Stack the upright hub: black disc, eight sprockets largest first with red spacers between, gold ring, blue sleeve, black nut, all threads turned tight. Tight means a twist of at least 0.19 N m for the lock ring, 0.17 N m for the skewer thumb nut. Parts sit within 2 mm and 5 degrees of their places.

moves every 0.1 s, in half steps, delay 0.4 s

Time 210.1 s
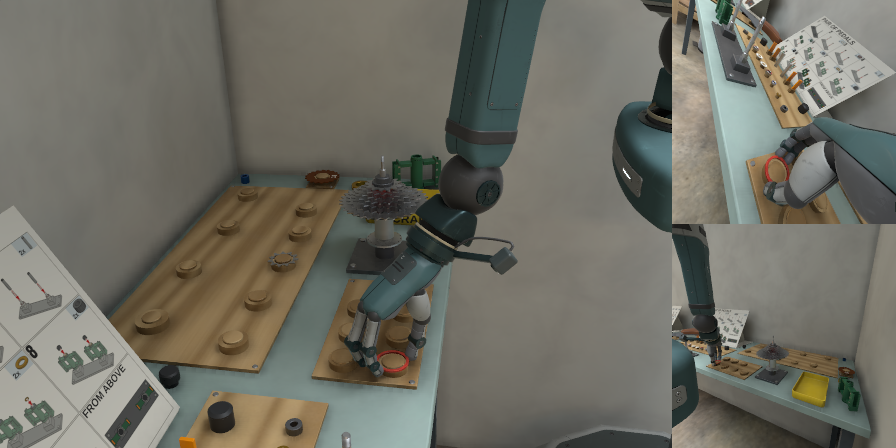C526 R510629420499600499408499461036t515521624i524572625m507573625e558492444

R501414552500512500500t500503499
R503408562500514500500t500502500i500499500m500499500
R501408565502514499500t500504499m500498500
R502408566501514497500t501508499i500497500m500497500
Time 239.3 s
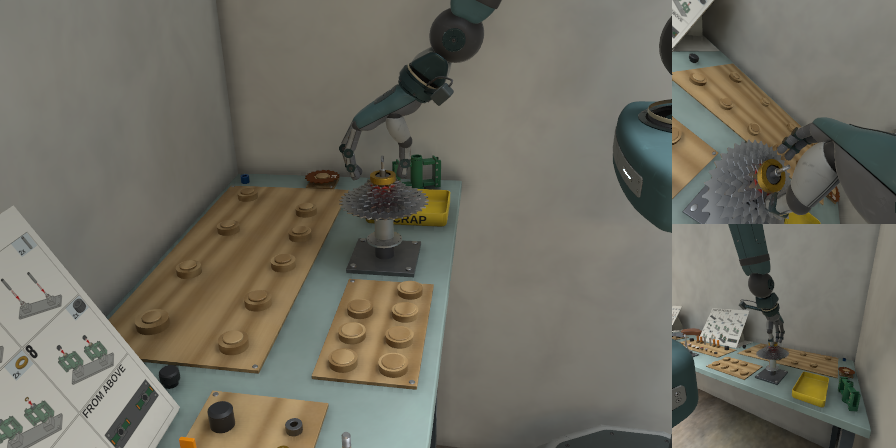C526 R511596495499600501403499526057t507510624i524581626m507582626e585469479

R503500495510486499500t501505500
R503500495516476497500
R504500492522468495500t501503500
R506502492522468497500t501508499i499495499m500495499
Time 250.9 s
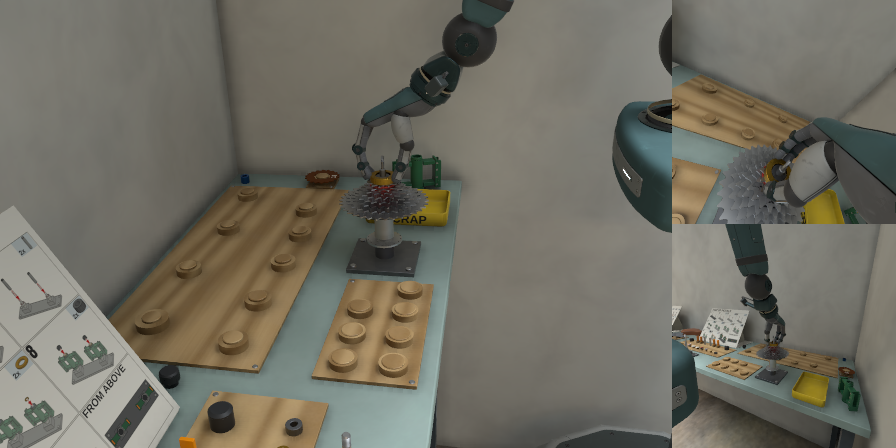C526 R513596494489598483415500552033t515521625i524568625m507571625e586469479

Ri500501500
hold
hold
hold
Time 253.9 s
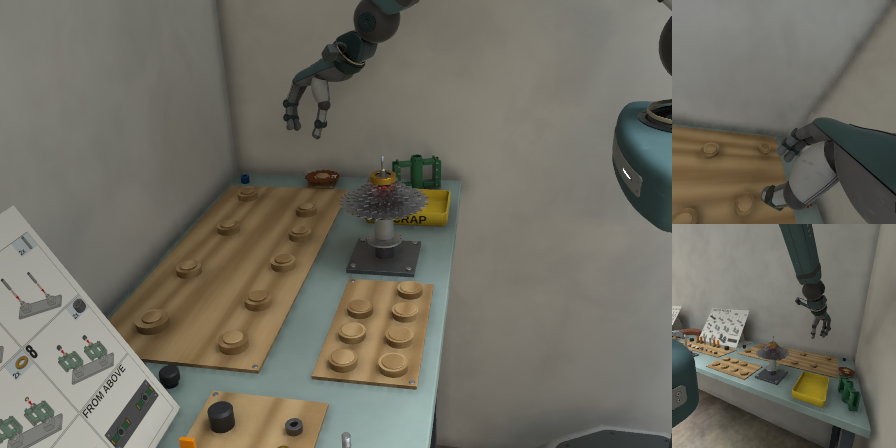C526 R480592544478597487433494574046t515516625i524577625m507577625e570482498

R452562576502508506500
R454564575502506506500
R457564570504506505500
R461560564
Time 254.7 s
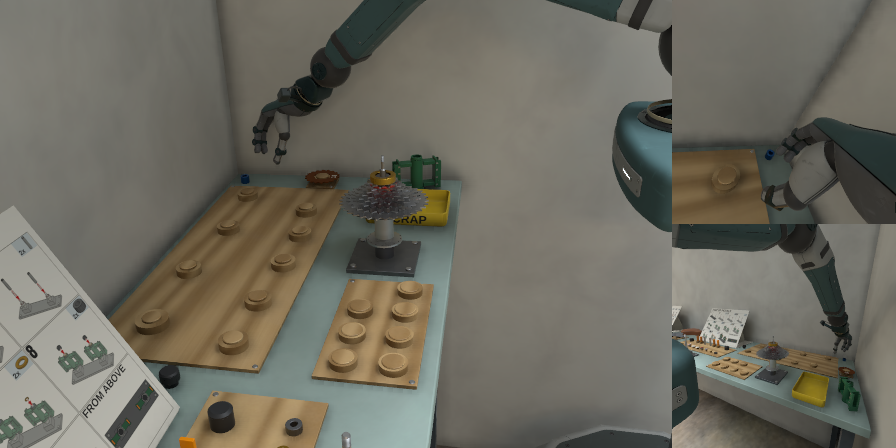C526 R458616576471595491442490581046t515516625i524577625m507577625e553517516

hold
hold
B501500500
B509500500
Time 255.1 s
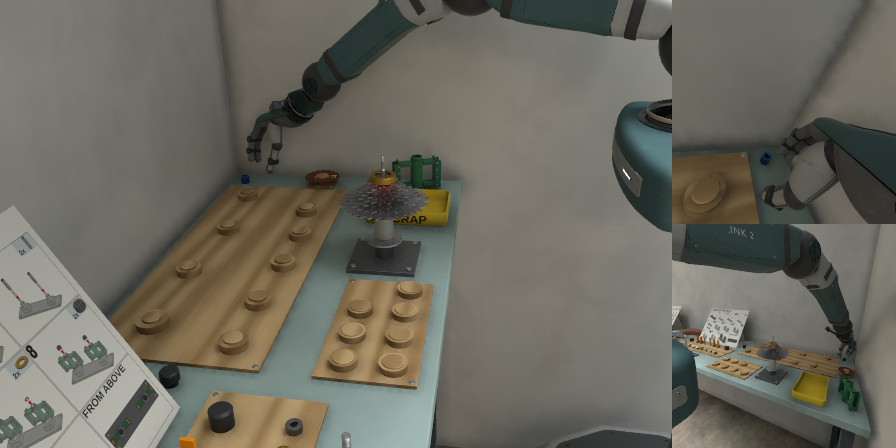C526 R454621582469595492444489582046t515516625i524577625m507577625e550531520

B520500500
B526500500
B520500500
hold
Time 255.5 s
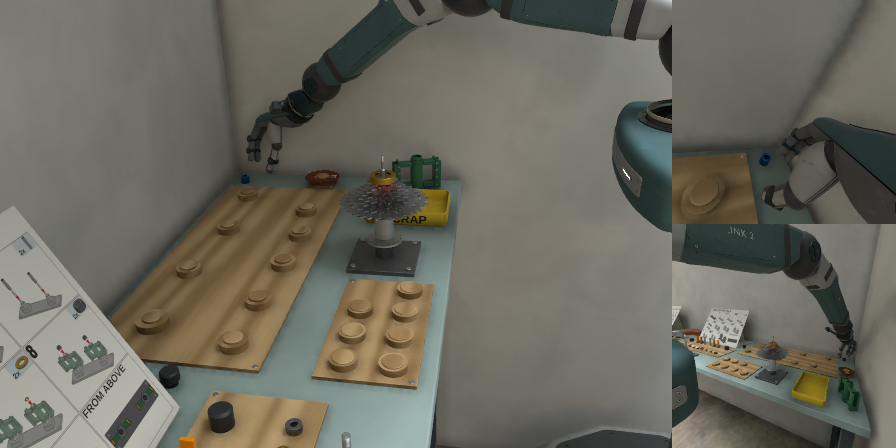C526 R454621583469595492444488582046t515516625i524577625m507577625e550531520

hold
hold
hold
hold
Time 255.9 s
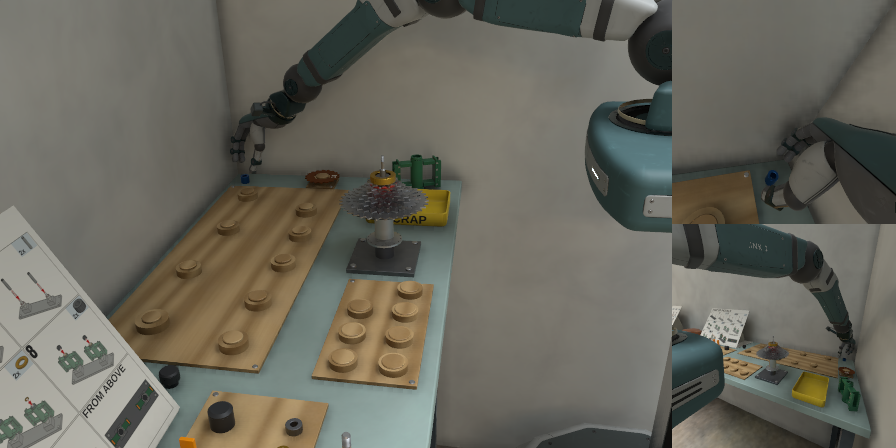C526 R445622585470595492444489582046t515516625i524577625m507577625e542531522

hold
R495506506
R492512513
R492514515500502500500
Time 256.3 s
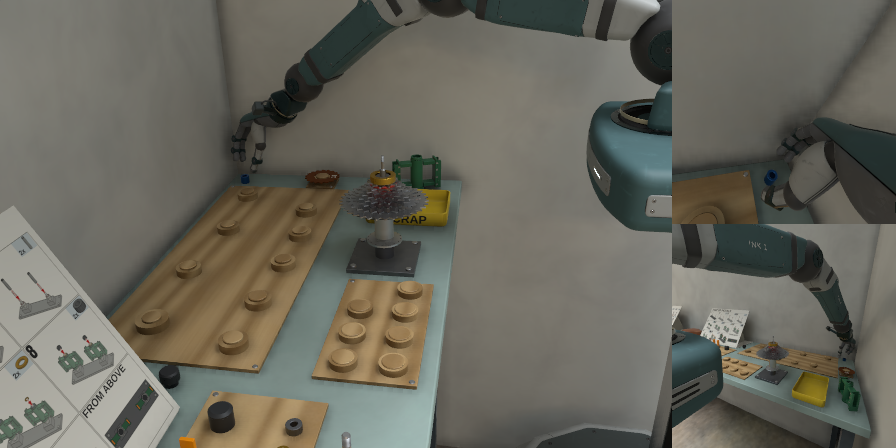C526 R446622585469595492444488582046t515516625i524577625m507577625e542531522

R493510513
R496506508
hold
hold
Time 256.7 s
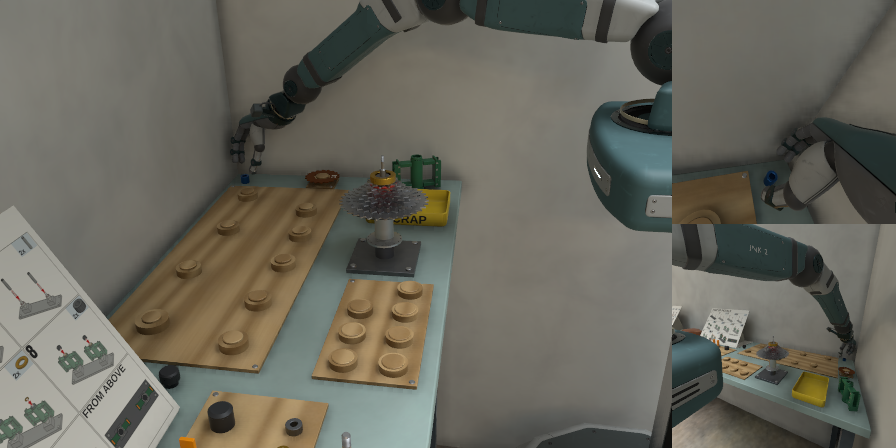C526 R445623586469595492444489582046t515516625i524577625m507577625e541534522

R500498500
hold
hold
R498516501t500512500i500488500m499488500
R498530501
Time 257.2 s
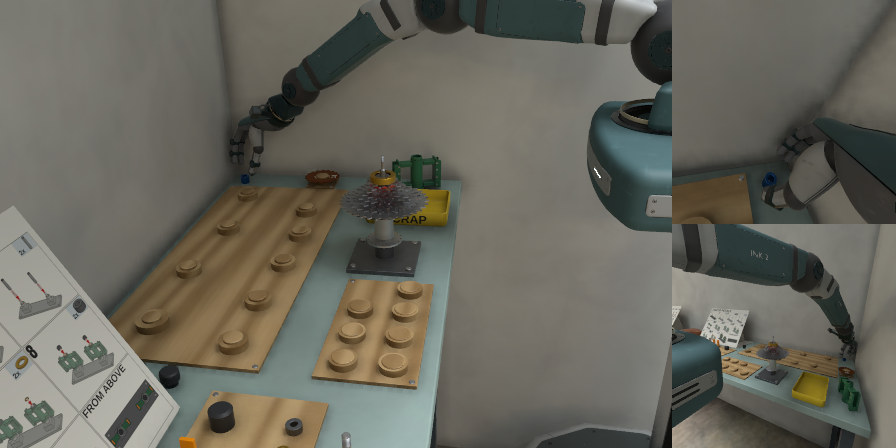C526 R444624588469595493445488582046t515516625i524577625m507577625e541538523

R498534501t500512500i500487500m500488500
R500526500t500511500m500493500
R500514500t500504500i500494500m500495500
R500506500t500504500i500495500m500495500
Rt500502499i499497499m500498499
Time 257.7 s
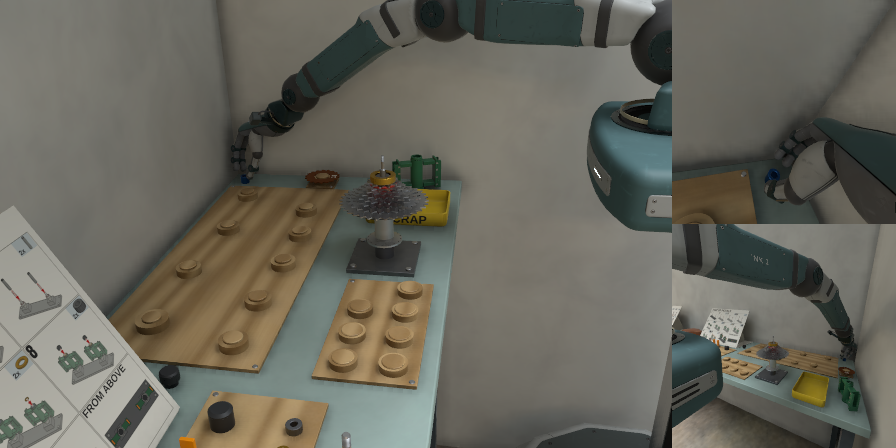C526 R444628588469595492445489582027t515526625i524567626m506567625e541541523

Rt501507498i499497499m500498499
R500500500i499497499m500498499
R500494500t501507498m500497499
R501486497i499496499
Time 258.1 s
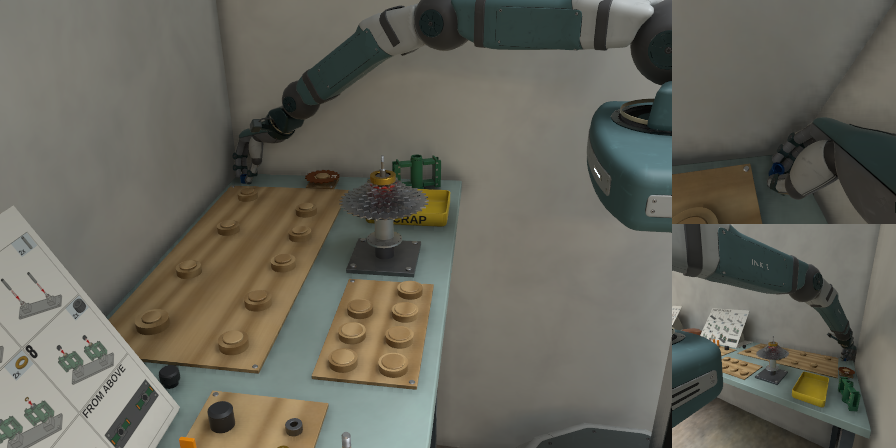C526 R444631588469595493445488582014t515532625i524561626m506561625e541544523

R505472490
R512460477500498500500
R527454452500496500500t500506499
R543454428500494500500
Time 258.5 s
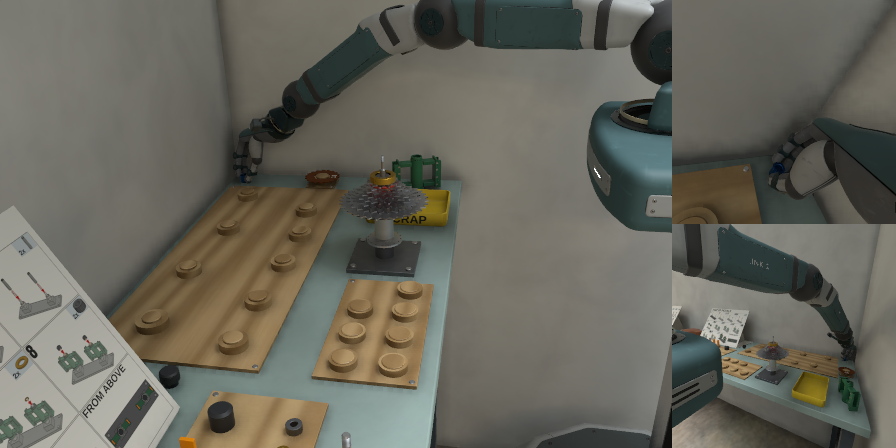C526 R444630588469595493445488582012t515533624i524561626m506560625e541544523

R549456416500494500500
R551456413499494498500t501507498i500495499m500497499
R550458411499492498500t501508497i500495498
R549456409499492498500t501509497m500496498
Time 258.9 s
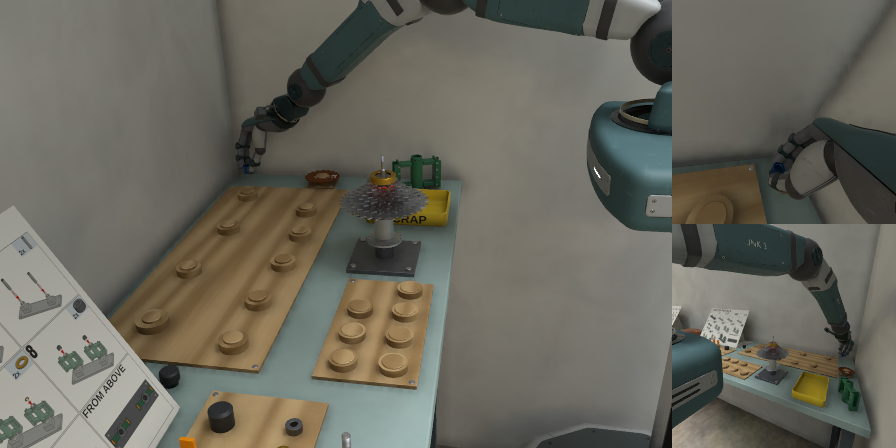C526 R448622580469595492443488581012t515533624i524561626m506560625e542530521

R552456411497492499500i499495498
R550456411497492499500t501509498i499495499m499495499
R550458411499492498500
R549458409499490498500
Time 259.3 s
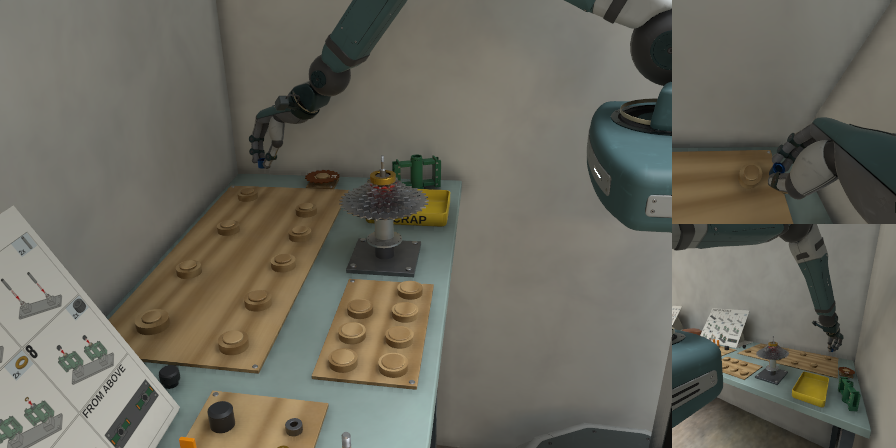C526 R460612560469595491439487578011t515534624i524560625m507560625e548503511

R549456409499490498500m500496498
R549456409499490498500t501508498
R547456410500488500500t501507498i499496499m500498499
R547456408500488500500t501506498
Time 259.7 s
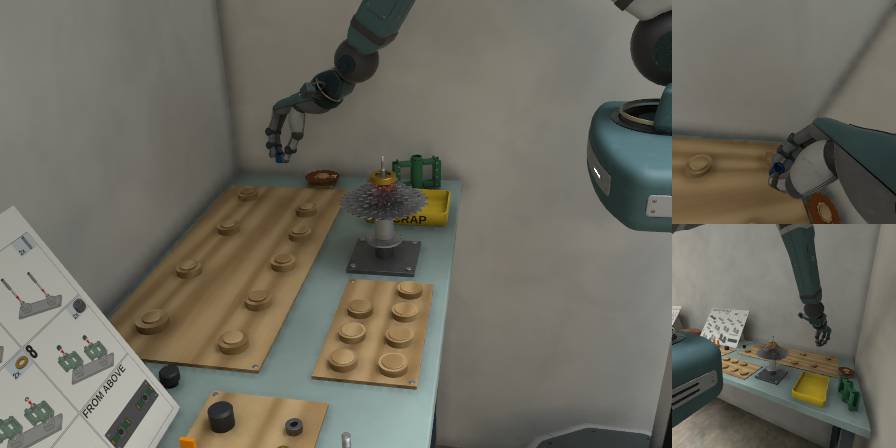C526 R470604544470595489435488575011t515534624i524560626m506559625e554491504

R547456410497488499500
R549458409497486499500t501505499
R548460412499486498500
R543462417499486498500t501507499
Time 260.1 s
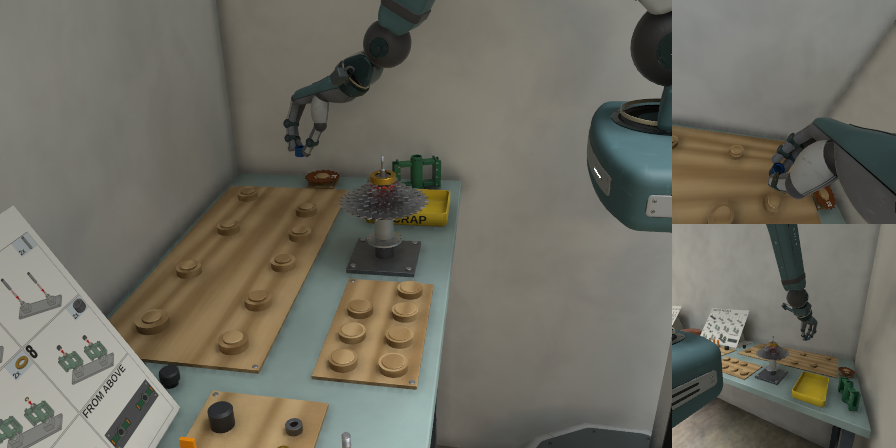C526 R481594525470595487429487569011t514533624i524560626m506559625e564479494

R532468434499488498500t502507498
R523476451499492498500t502506498i499497499
R510488472t501504498m500499499
R503496489500498500500t501504499
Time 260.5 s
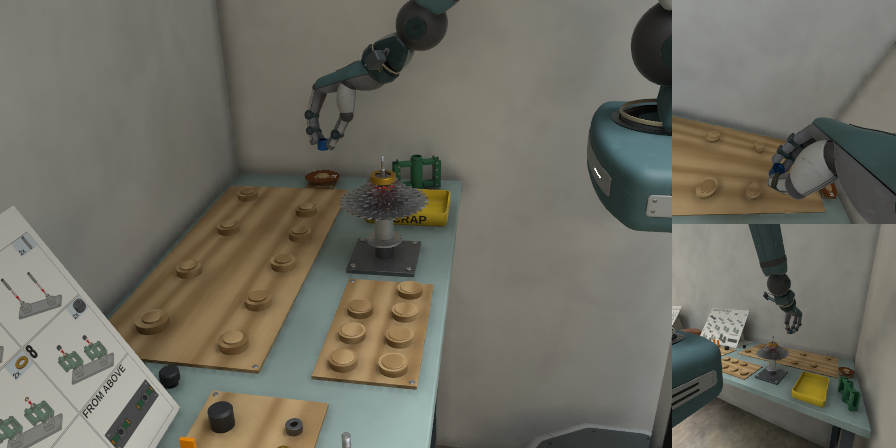C526 R492585507472595484423488562012t514533625i524559626m506559625e577469484

hold
Rt501507499m500498500
Rt501508498i499496499
hold
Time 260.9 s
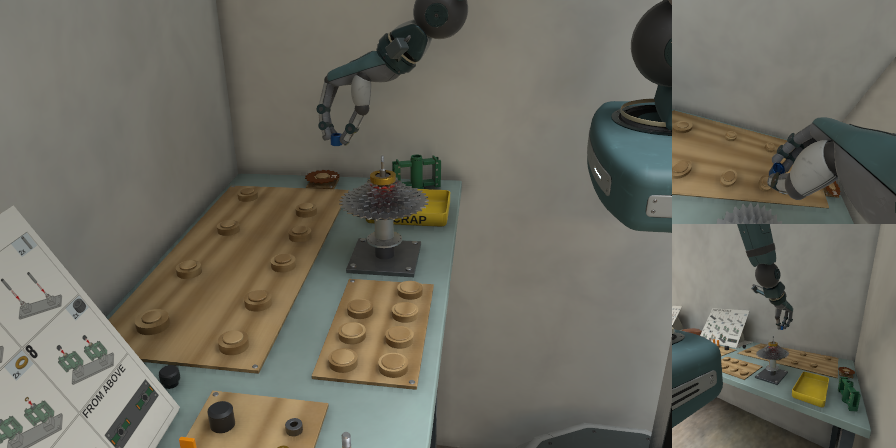C526 R496581499473595483420488558012t515533624i524560626m506559625e586466479

Rt501506498 B495500500
Rt501505499i499496499 B483500500
Rt501504499 B468500500
Ri500497499 B459500500
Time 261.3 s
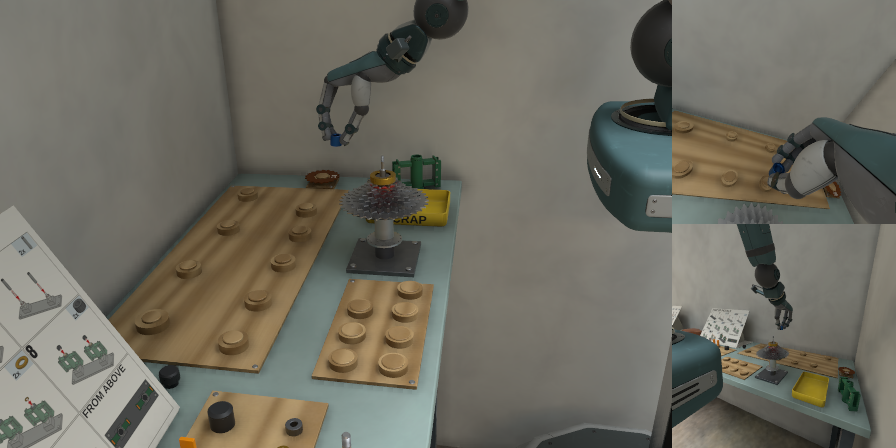C526 R496581499473595483419488558011t515533624i524560626m506560625e586466479

Rm500499499 B461500500
B473500500
hold
hold
